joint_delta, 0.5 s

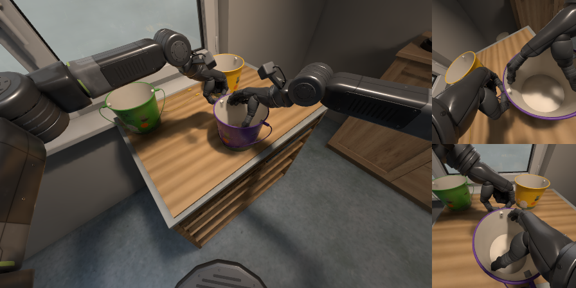R joints 113 32 -96 91 94 -37 51, 610 21 121, -20 54 -82, 93 36 0, 96, tips 12 -14 120, 21 121 113, 5 119 116, -12 122 111, -28 116 94. L joints 116 31 -95 75 100 -54 12, 674 82 127, -10 -14 -99, -83 56 1, 0, tips 17 -37 106, 19 -53 108, 7 -45 62, -10 -44 56, -22 -42 51. Torso joints 106. Base. Head 9 34. Camera 229 13 461, 61 12 -78, 14 -99 -4

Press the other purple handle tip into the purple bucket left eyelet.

R499497499498500498500500t503485492i500502499m500506498r499504497l498506494 L499500501496500499496501t501492498i503513489m500500500r500500499l500500499 B500500500
